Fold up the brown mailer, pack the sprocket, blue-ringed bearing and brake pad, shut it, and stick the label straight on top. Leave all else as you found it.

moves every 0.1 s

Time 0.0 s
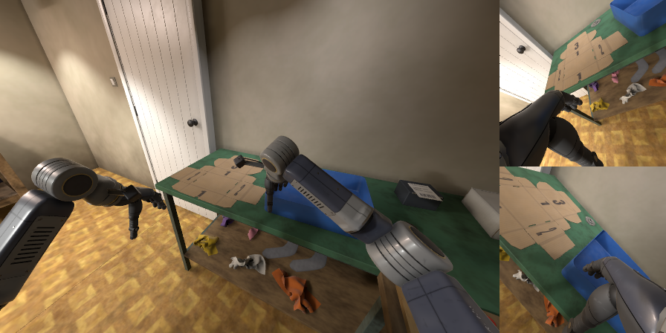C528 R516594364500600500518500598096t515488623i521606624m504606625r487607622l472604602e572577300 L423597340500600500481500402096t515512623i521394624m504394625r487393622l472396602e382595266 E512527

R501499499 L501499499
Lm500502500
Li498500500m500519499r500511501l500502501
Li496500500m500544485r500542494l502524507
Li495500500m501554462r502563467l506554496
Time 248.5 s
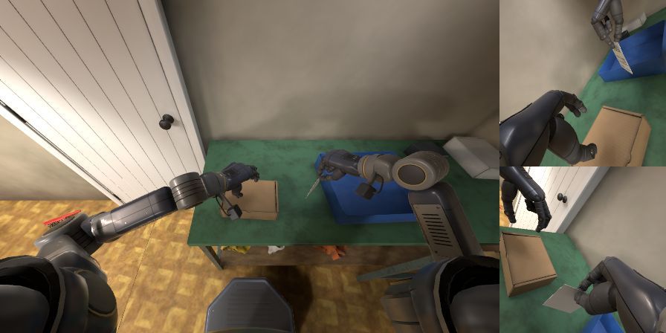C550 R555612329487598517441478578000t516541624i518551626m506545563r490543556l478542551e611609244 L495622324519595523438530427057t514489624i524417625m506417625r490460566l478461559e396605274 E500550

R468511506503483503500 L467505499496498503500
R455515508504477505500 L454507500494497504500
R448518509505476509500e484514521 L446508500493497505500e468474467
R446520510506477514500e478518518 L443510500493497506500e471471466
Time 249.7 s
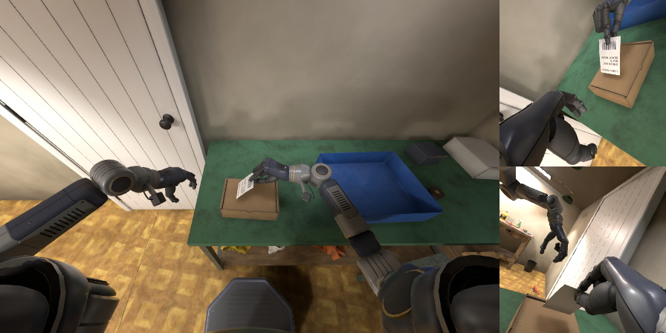C550 R501632338426567504435427522000t516541624i518551626m506545563r490543556l478542551e584627263 L440632323501600500444501417057t514489624i524417625m506417625r490460566l478461559e375582241 E500550

R501499498
Rt504509497i500490496
hold
hold
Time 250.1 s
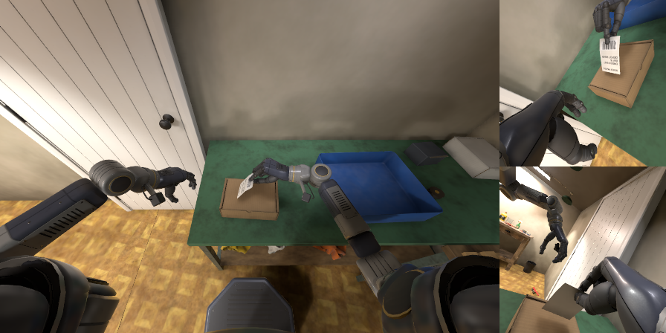C550 R501632338426567505435427522000t516541624i517551625m506545563r490543556l478542551e583627263 L440632323500600500444500417057t514489624i524417625m506417625r490460566l478461559e375582241 E500550

R502500499
R503500499 L502499500
hold
hold
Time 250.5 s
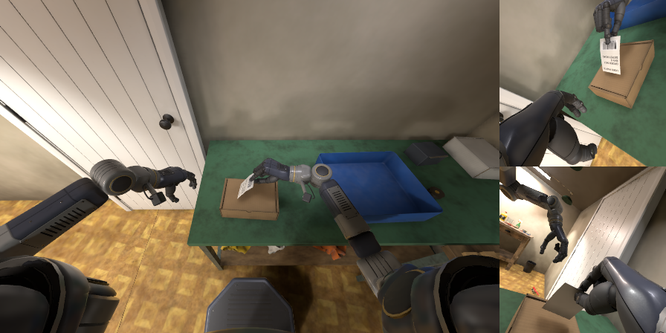C550 R501632338426567505435427522000t516541624i517551625m506545563r490543556l478542551e584627263 L440632323500600500444500417057t514489624i524417625m506417625r490460566l478461559e375582242 E500550

hold
R499500499502498501500 L503500501500504500500t501493500i500507500m500507500
R498500500504496502500 L507501504500510500500t501488500i500512500m500512500
R497503500505494502500 L513503509500517500500t500488500i500512500m500512500
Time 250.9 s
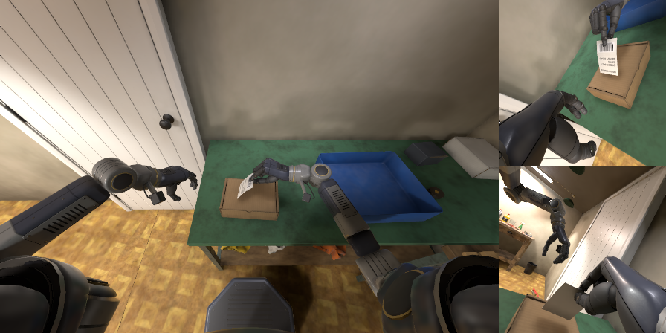C550 R501632339425566504436426518000t516541624i517551625m506545563r490543556l478542551e583627264 L441632325501600500438500422044t515483624i524424625m506424625r490460566l478461559e375582244 E500550

R497505500504494503500 L517504513501524499500t500490500i500512500m500512500
R498508500503496502500 L520504515501528499500t500491500i500505500m500505500
R501510499 L521504516501529499500t500498500i500505500m500505500
R504511498500499501500 L521504515501530499500t500498500
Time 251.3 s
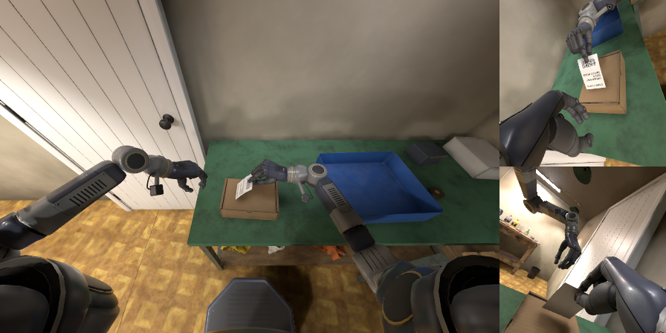C550 R500636338423564502437423511000t516541624i517551625m506545563r490543556l478542551e582627266 L449634331502600500412502452023t515472624i524434625m506434625r490460566l478461559e379585258 E500550

R507512498 L521504515501530499500e518503542
R510512498500500501500 L523506515501529499500t500494499i500503499m500503499r500500498l501499499
R512512499501500502500 L526508514501526499500t500499500i500501500m500501500r501500500l500499500
R512513498501500502500 L533514508501519500500t500497499i500502499m500502499r500500499
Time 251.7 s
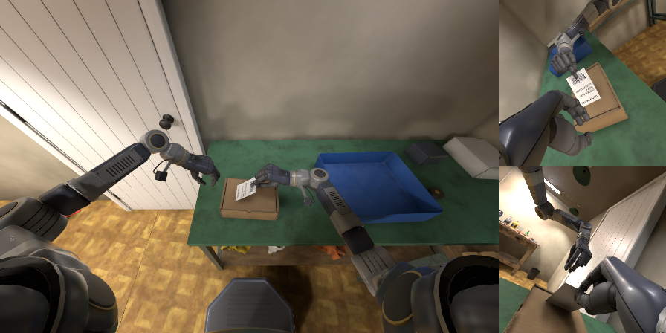C550 R503641338422562502438422510000t516541624i517551625m506545563r490543556l478542551e581627265 L459637338504600499400504493017t515469624i524437625m506437625r490460565l479461559e388587276 E500550

R512514498500500502500e501499500 L537518504501512500500t500501500i500499500m500499500r500500501l500500501e525507528
R511514498500500503500e501499502 L532517500501506500500e519506519
R509515498500500503500 L524513498t500501501e513506511
R506515498500500503500 L516508497500500500500e509505507
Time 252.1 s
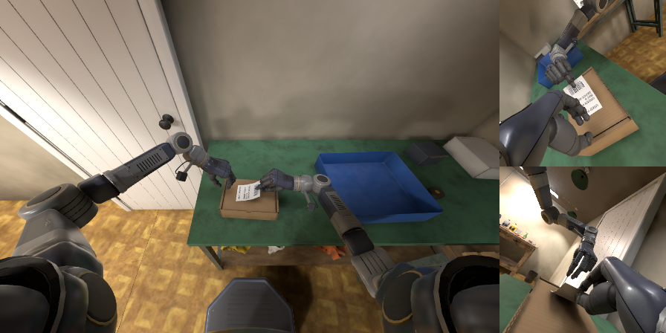C550 R508648338419559502442419510000t516541624i517551625m506545563r490543556l478542551e580628264 L473645339504600500400504505018t515470624i524437625m506437625r490460566l478461560e395590285 E500550

R504514499500500503500 L513506498e507503505
R503511499500500502500 L517507498e510504507
R502507499501499502500 L524509498e513505509
R501503499 L527510497e515505511
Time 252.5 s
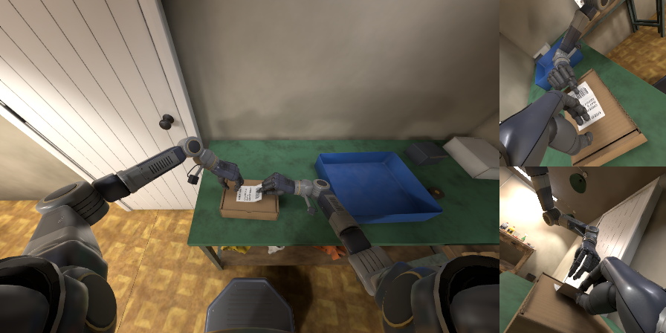C550 R509653338417555502445417510000t516541624i517551625m506545563r490543556l478542551e579628266 L481648339504600499400504505018t515470624i524437625m506436625r490460566l478461560e400592289 E500550

R501501499500500500500 L526511497e515505510
L520511498
L513511498
L506511498
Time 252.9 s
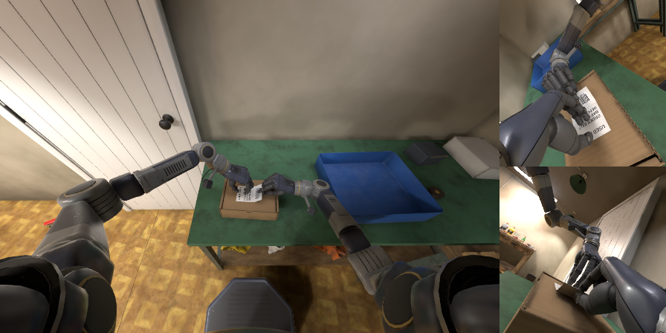C550 R509653338417555502445417510000t516541624i517551625m506545563r490543556l478542551e579628266 L490653339503600499400504505018t515470624i524437625m506436625r490460566l478461560e405594292 E500550

L503511498
Rt503509497 L501508499
R500499499 L500508499
hold
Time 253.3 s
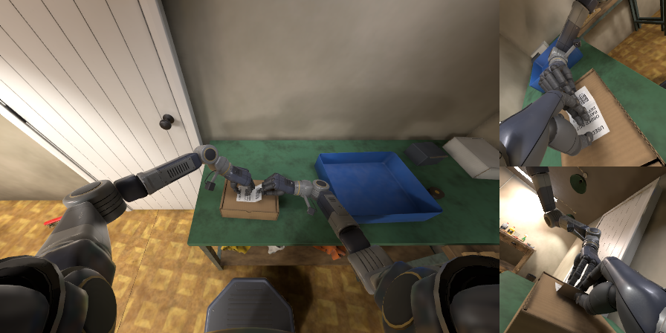C550 R509653338417555502445417510000t516541624i517551625m506545563r490543556l478542551e579628266 L491655339504600500400504504018t516470624i524437625m506436625r490460566l478461560e407595292 E500550

hold
Rt502507497i501493497
Rt501502499i501498499 Lt499500500
Rt500499500i500501500
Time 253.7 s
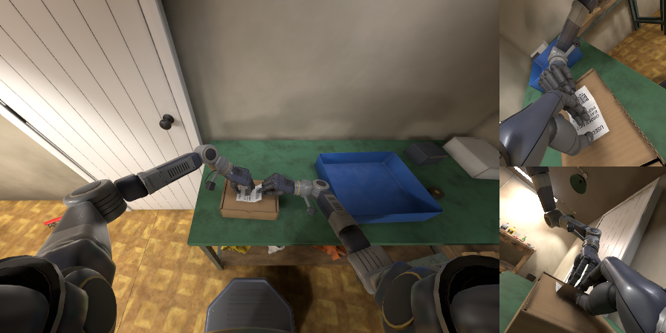C550 R509653338417555502445417510000t516540624i517551625m506545563r490543556l478542551e579628266 L491655339503600500400503504018t516470624i524437625m506436625r490460566l478461560e407595293 E500550

Rt500498500i500502500
Rt500497500i499504500 Lt498500501
Rt500496500i499505500
Rt500493500i498509500m500498503r500498504l500498504
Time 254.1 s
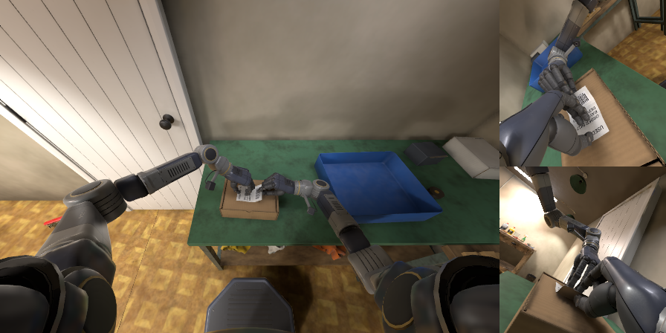C550 R509653338417555502445417510000t515536624i516555625m506545563r490543556l478542551e579628266 L491655339503600500400503504019t516470624i524437625m506436625r490460566l478461560e407595293 E500550

Rt500493500i499507500m500499507r500499504l500499503
Rt500493500m500499507r500498507l501498506 Lt498500500
Rm500500503r500500504l501499504
Rm500500502r500500503l500500503
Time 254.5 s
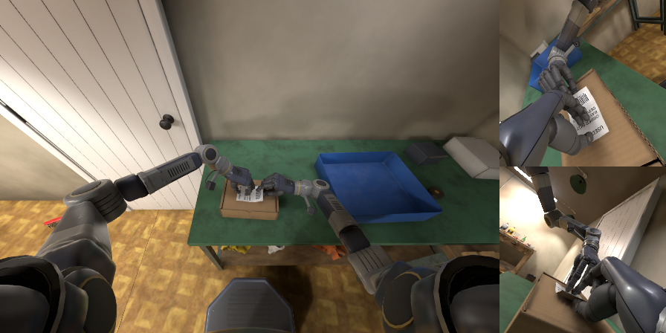C550 R509653338417555502445417510008t515529624i515562625m506543570r490541563l479539557e579628267 L491655339503600500400503504018t516470624i524437625m506436625r490460566l478461560e407595293 E500550

R502500500m500500502r500500502l500500502 Lt497500500
R504500500r500500502
R506500499m500500502
R510500499t501498501m500500502r500499501l501500501
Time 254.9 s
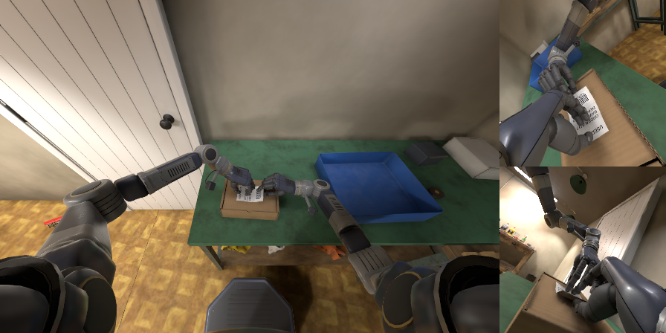C550 R510653338417555502445417510008t514530624i515562625m506543572r490541565l478539559e580628266 L491655339503600500400503504017t515469624i524437625m506436625r490460566l478461560e407595293 E500550

R514500499m500500502r500499501
R516500499m500501502 Lt497502501
R514499499 Lt498505502
R511499500 Lt498508503
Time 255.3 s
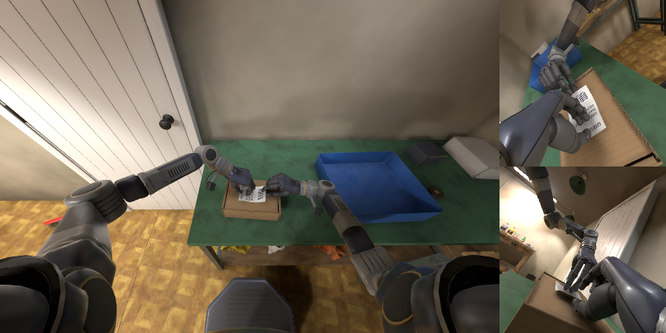C550 R515653338417555502445417510008t516529624i515562625m506544574r490540566l479539559e580628266 L491656339504600500400504505012t514464623i524437625m506436625r490460566l478461560e406595293 E500550

Lt498510503m500500501
R500500500 Lt498510502
Lt499511502
Lt499512502
Rt499499500 Lt499513503
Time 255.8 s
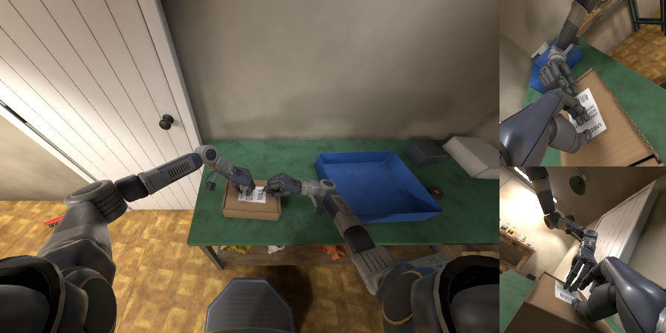C550 R516653338417555502445417510009t516529625i515562625m506544575r490540566l479539559e580627266 L491655339504600500400504505014t514465624i524437625m506437625r490460566l478461560e406595293 E500550

Lt499514503
Lt499515502
R498501500t499499500
Rt498499500 Lt499516502
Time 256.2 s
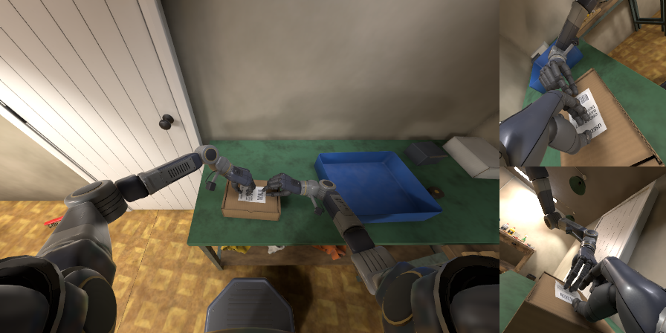C550 R515653338417555502445417510008t516530624i515562625m506544575r490540566l479539559e580627266 L491655339504600500400504505015t515466623i524437625m506437625r490460566l478461560e406595293 E500550

Lt500516503
Lt500517503m500499500
Lt500518503
R501498499t499487500i500510500 L496506499
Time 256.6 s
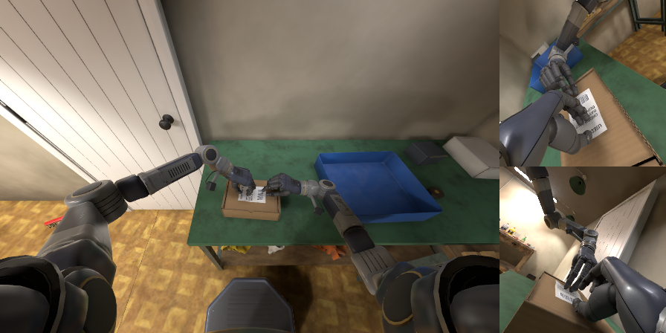C550 R515653338417555502445417510008t515530624i515562625m506544575r490540566l479539559e580627266 L491655339504600500400504505016t515467624i524437625m506436625r490460566l478461560e406595293 E500550

R506494498t499476499i500518500 L496503499t500519503
R513490495500501498500t499471499i500519500 L498498499500501500500t500518502
R521486492499503496500t499473498 L502491499
R526484488497505492500t499477498e511502473 L511487498t500506500e504492508
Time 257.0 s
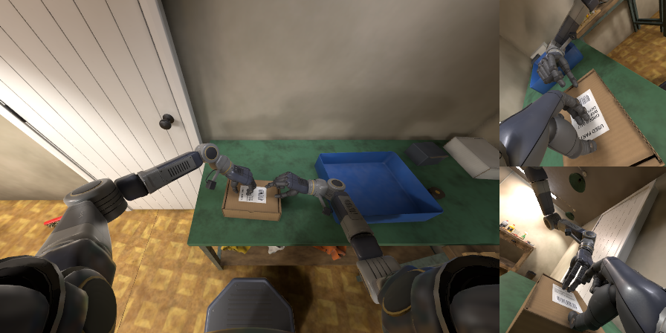C550 R523648336419559504442420512042t514506623i515582625m506544575r490540566l479539559e583628260 L493653338504600499400504505034t515485626i524437625m506436625r490460566l478461560e407595292 E500550

R528483484495509487500e510503466 L521487497500501500500t500490499
R528484481495512484500t501493499 L527492496t500486499
R527485481495512482500t501509502 L529497496t500488499
R525486482494512481500t501514502 L524503497t500494499
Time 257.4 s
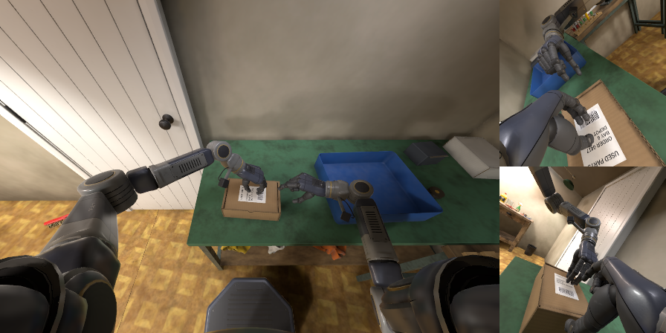C550 R535642329438578512427438529048t515501623i515583625m506544575r490540566l479539559e584630245 L504651338503600499400503506021t515472625i524437625m506436625r490460566l478461560e412592298 E500550

R524486482493513481500t500513502 L515508498t500497499
R524487482494513482500e505497480 L507511499
R524487482494512482500 L502512499
R524487483494512482500 L500510499
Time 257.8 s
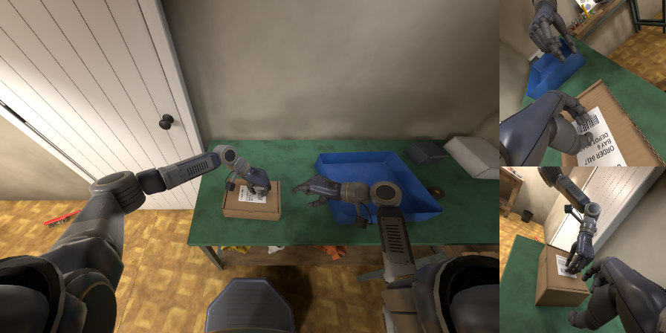C550 R548637322465593514421463549038t515510624i515583625m506544575r490540566l479539559e586629235 L507655338504600499400504506019t515470624i524437625m506436625r490460566l478461560e417594299 E500550

R523488484494512482500 L499507499
R518490487495510485500 L499507499
R513493491497507490500
R507497495498504494500
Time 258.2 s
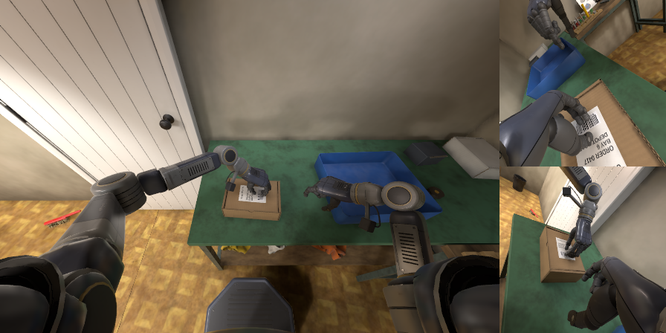C550 R556634318486598512423481561038t515510624i515583625m506544575r490540566l479539559e590627232 L507655338503600500400503506019t515470624i524437625m506436625r490460566l478461560e417595300 E500550

R503499498
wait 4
Lt499500501
R500500500
R501500500
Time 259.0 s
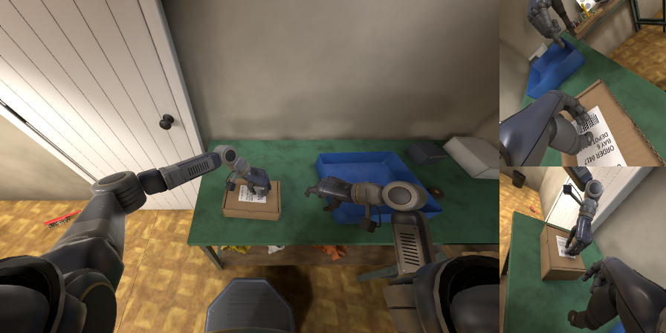C550 R556633317487598511423483562038t515510624i515583625m506544575r490540566l479539559e591626232 L507655338503600500400503506019t515470625i524437625m506436625r490460566l478461560e417595300 E500550

hold
hold
hold
L499503498e499500499
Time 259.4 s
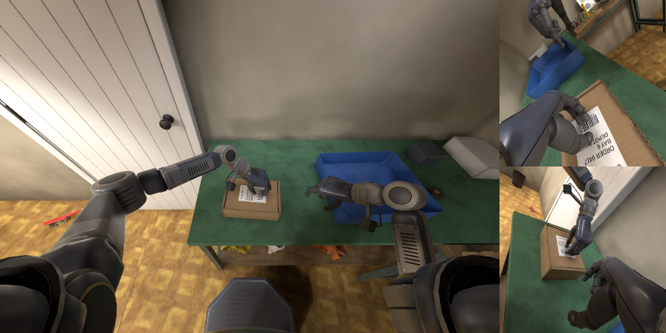C550 R557633317487598511423483562038t515510624i515583625m506544575r490540566l479539559e591626232 L507655338503600499400503506018t515470625i524437625m506436625r490460566l478461560e417595300 E500550

L498499499e497497500
L495492500t499501500
L489486500
L478487500
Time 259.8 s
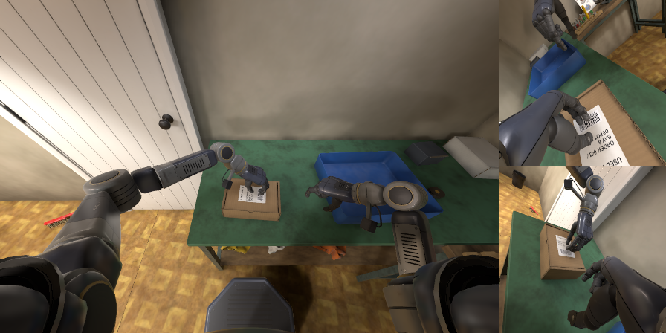C550 R557633317487598511423483562038t515510624i515583625m506544575r490540566l479539559e591626232 L504652338503600499400503506019t514470625i524437625m506436625r490460566l478461560e414593299 E500550

L470493501t501500500
L473501501
L481507500e490502492
L490511500
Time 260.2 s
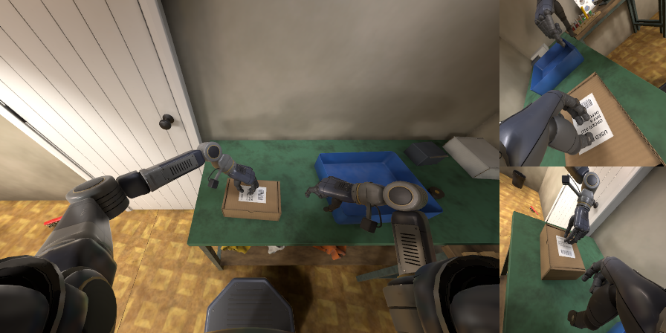C550 R557633317487598511423483562038t515510624i515583625m506544575r490540566l479539559e591626232 L494653339504600499400504506019t515471625i524437625m506436625r490460566l478461560e408594294 E500550

R500500499 L496513500
L499511499
L500507499
hold
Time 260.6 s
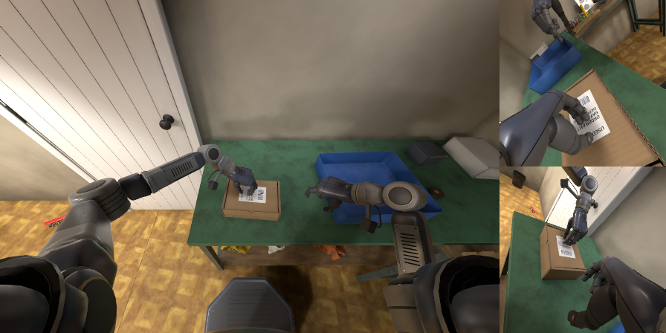C550 R557634317487598511423482562038t515510624i515583625m506544575r490540566l479539559e591626232 L493655339504600500400504506019t515470625i524437625m506436625r490460566l478461560e408595294 E500550

L500507498
hold
hold
Lt500500499
hold
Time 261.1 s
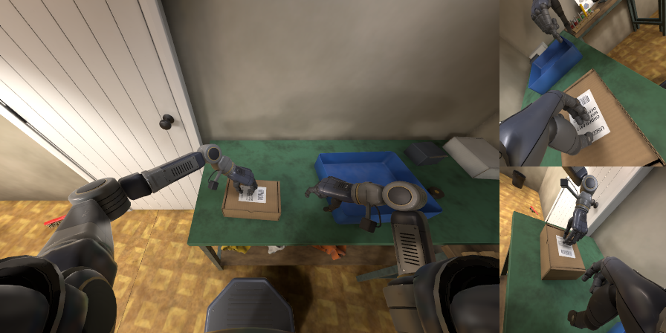C550 R557634317487598511423483562038t515510624i515583625m506544575r490540566l479539559e591626232 L493655339503600500400503506019t515470624i524437625m506436625r490460566l478461560e408595294 E500550

Lt500504500i500495501m500496500
L500502498t500514500i500487500m500486500
L499497498t500524500i500482500m500479500
L494485499t500526500m500479499
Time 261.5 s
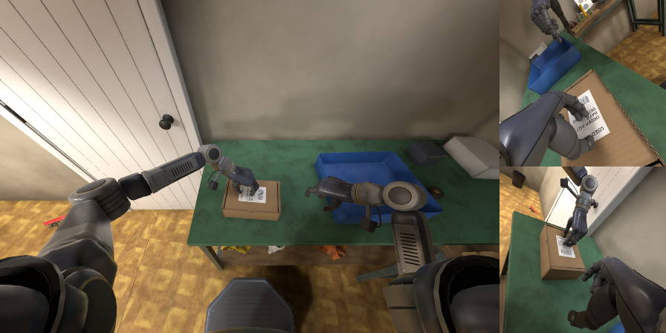C550 R556634317487598511423483562038t515510624i515583625m506544575r490540566l479539559e591626232 L493655339503600499400503506043t515482624i524424625m506423625r490460566l478461560e408595294 E500550

L487473499501499499500t500513500m500492500e487487498
L475468497501496498500t500499500m500501500e475485489
L462469493500492498500
L452476488500486497500t500495500
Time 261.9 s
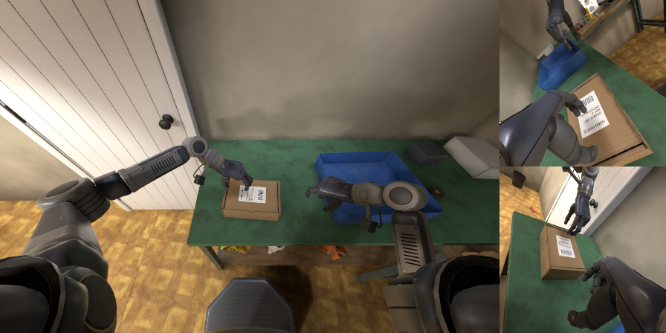C550 R556633317487598511423482562038t515510624i515583625m506544575r490540566l479539559e591626232 L483643337505600501400505500060t515492624i524418625m506416625r490460566l478461560e397590288 E500550

L446484484501481496500m500501500e458501447
L444488482501479495500e461502438
L443489481501479495500e469503434
L445490481500479495500e478504434
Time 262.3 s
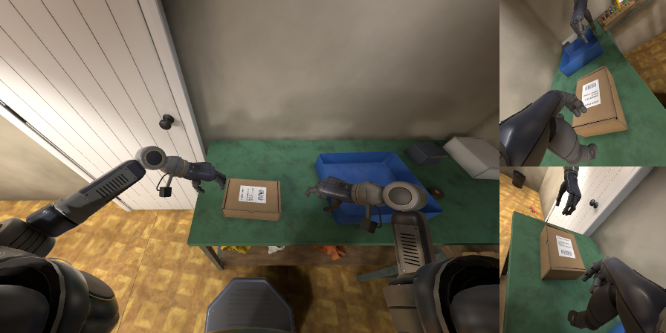C550 R557634317487598511423483562038t515510624i515583625m506544575r490540566l479539559e591626232 L459637330512599505405512470057t515490624i524418625m506417625r490460566l478461560e382591261 E500550

L450490483500481496500e486503439
L462493487500485497500e493501454
L476496492500490498500
L489498497
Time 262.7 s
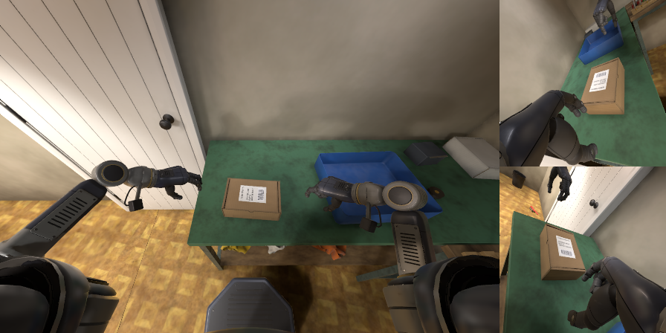C550 R557633317487598511423483562038t515510624i515583625m506544575r490540566l479539559e591626232 L443634325515598509416518449057t515489624i524418625m506417625r490460566l478461560e378592240 E500550

L497499499
hold
hold
L508501500500496501500t500495500i500504500m500504500
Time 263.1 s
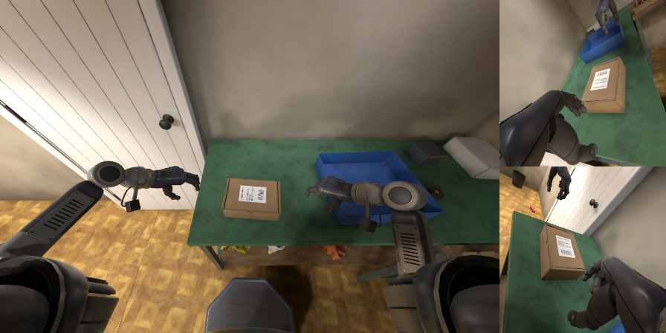C550 R557634317487598511423483562038t515510624i515583625m506544575r490540566l479539559e591626232 L442633325515598509416518449057t515489624i524418625m506417625r490460566l478461560e378592239 E500550

L518503503499492501500i500505500m500505500
L531505506498486502500t500499500i500501500m500501500
L542507508498482502500t500495500i500502500m500502500r500500499l500500499
L547507509498480502500t500499500i500501500m500501500r500500499l501500500
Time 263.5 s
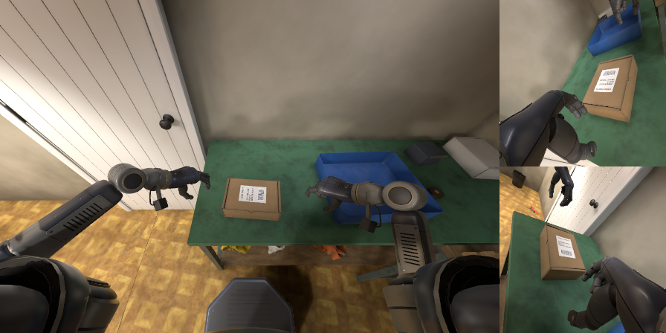C550 R557633317487598511423483562038t515510624i515583625m506544575r490540566l479539559e591626232 L454636328511599509427514433050t515485624i524421625m506420625r490460566l478461559e378591248 E500550

L549507509498479502500t500495500i500503500m500503500r500500499l501500499
L550508510498478502500t500500501i500501500m500501500r500500501l500500501
L551508511498477502500
L551509510498477502500t500502500i500499500
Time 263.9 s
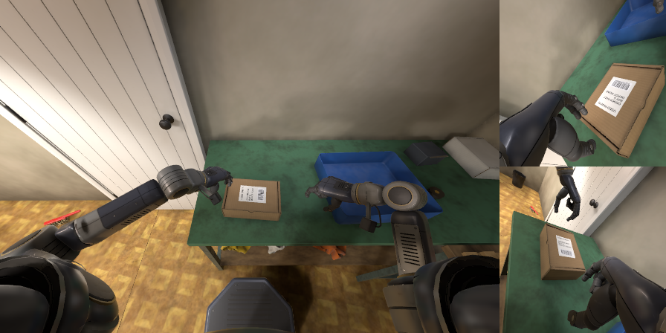C550 R557633317487598511423483562038t515510624i515583625m506544575r490540566l479539559e591626232 L475640333505600507452509413045t515483625i524423625m506422625r490460566l478461560e391603268 E500550

L549511508499479502500e554524544
L547513507499482501500e553516537
L545514505499485500500e552512530
L543514503500486500500e550508525
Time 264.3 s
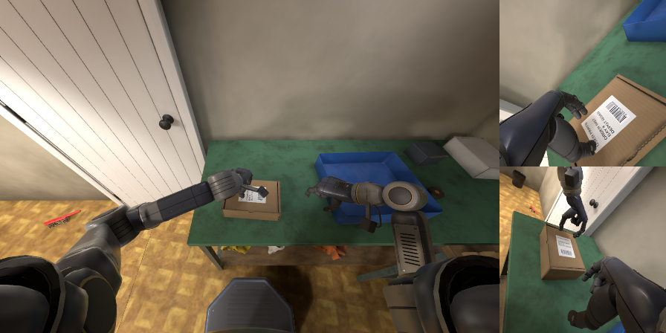C550 R556634317487598511423483562038t515510624i515583625m506544575r490540566l479539559e591626232 L496645336502600505477506403047t515484624i524422625m506422625r490460567l478461560e414612285 E500550

L540514503500487500500e548504521
L533514502500490500500
L522514501500493500500
L511514500
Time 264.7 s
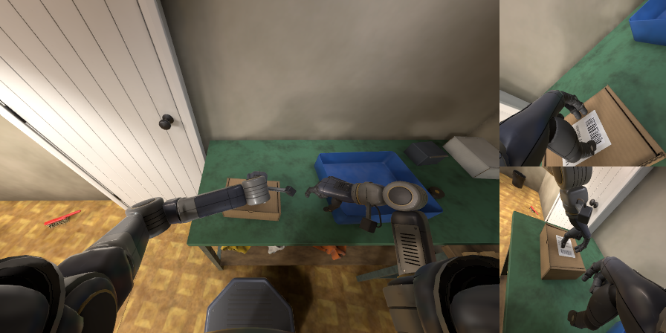C550 R556634317487598511423483562038t515510624i515583625m506544575r490540566l479539559e590626232 L510652338500600505493505400047t515484624i524422625m506422625r490460567l478461560e431613291 E500550

L503513500
L499510499
L498507499
L499505499
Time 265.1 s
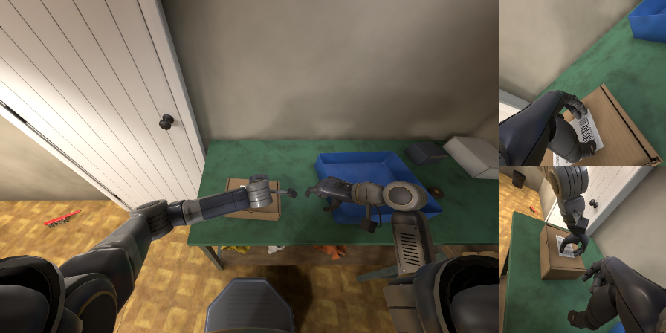C550 R557633317487598511423483562038t515510624i515583625m506544575r490540566l479539559e591626232 L511655338501600505493505400047t515484624i524422625m506422625r490460567l478461560e432614291 E500550

L499505499
L499503499
L499499499t500500501
L496493499
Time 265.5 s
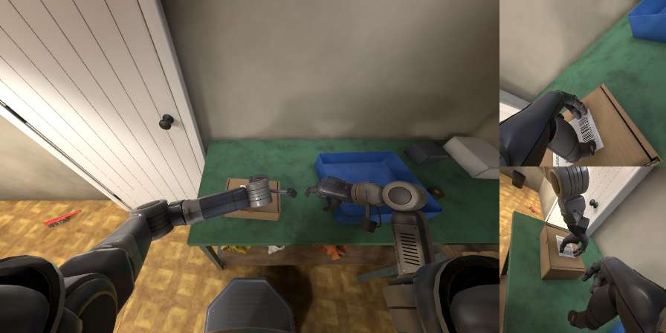C550 R556634317487598511423483562038t515510624i515583625m506544575r490540566l479539559e591626232 L511655338501600505493505400047t515484624i524422625m506422625r490460567l478461560e432614291 E500550

L492487499
L483486500e486496499
L472490501e477498494
L464495502e471501487
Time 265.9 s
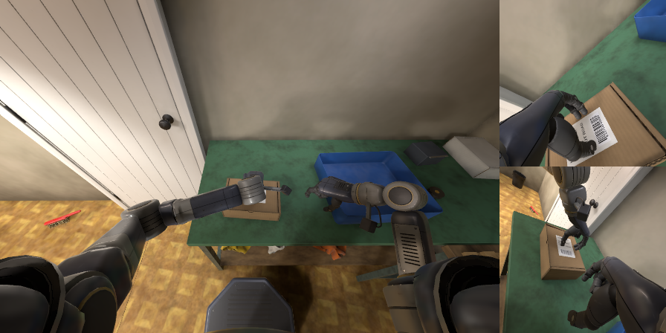C550 R556634317487598511423482562038t515510624i515583625m506544575r490540566l479539559e590626232 L504651338501600505493505400047t515484625i524422625m506422625r490460567l478461560e426614289 E500550

L461499502e469502483
L467503501
L478507500
L489510500
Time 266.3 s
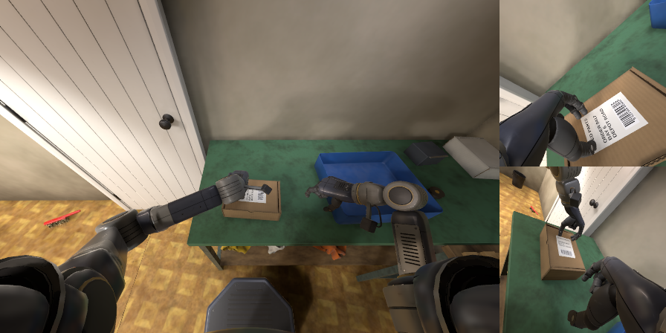C550 R557633317487598511423483562038t515510624i515583625m506544575r490540566l479539559e591626232 L491652339501600505493505400047t515484625i524422625m506422625r490460567l478461560e415615282 E500550

L496512500
L499511500
L500507499500499500500
L499506499
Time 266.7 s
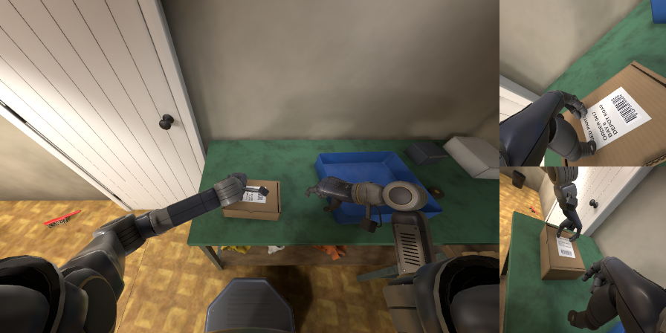C550 R556633317487598511423483562038t515510624i515583625m506544575r490540566l479539559e591626232 L490655340501600505494505400047t514484625i524422625m506422625r490460567l478461560e415616280 E500550

Lt501500500
hold
hold
Lt501500500
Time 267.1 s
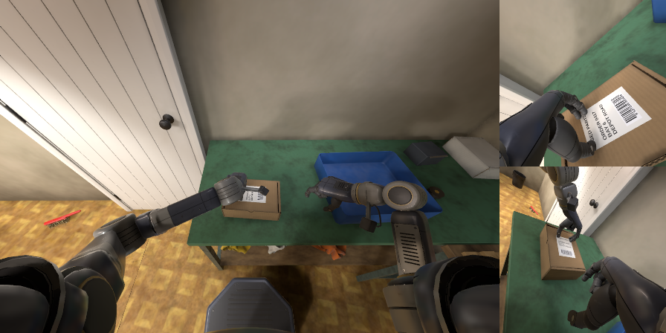C550 R556633317487598511423483562038t515510624i515583625m506544575r490540566l479539559e591626232 L490655340501600505494505400047t515485624i524422625m506422625r490460567l478461560e415616280 E500550

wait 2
L499503499
L499500499t501499500
L496492498501502500500
L492482497501505500500e488491500
L482474495502509500500e476486495
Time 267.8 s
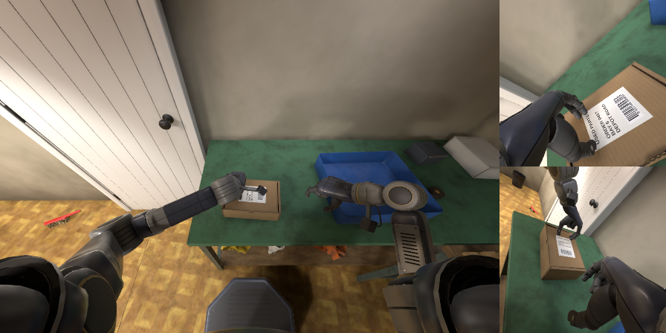C550 R556634317487598511423483562038t515510624i515583625m506544575r490540566l479539559e591626232 L488652339501600505490505401047t515484624i524422625m506422625r490460567l478461560e412615279 E500550

L471471492502515500500e462483485
L463474490502520499500e453479474
L459478488502523498500
L458483487502523498500t499500500
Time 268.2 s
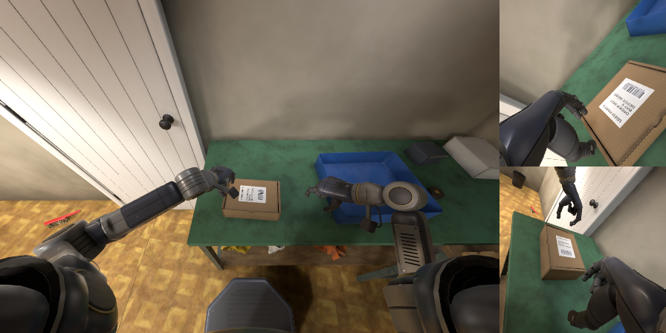C550 R557634317487598511423483562038t515510624i515583625m506544575r490540566l479539559e591626232 L473641335504600508463509407046t516484624i524422625m506422625r490460567l478461560e394606268 E500550

L459488486502523498500
L460491486502523498500
L460492487502523498500
L460492489502522498500
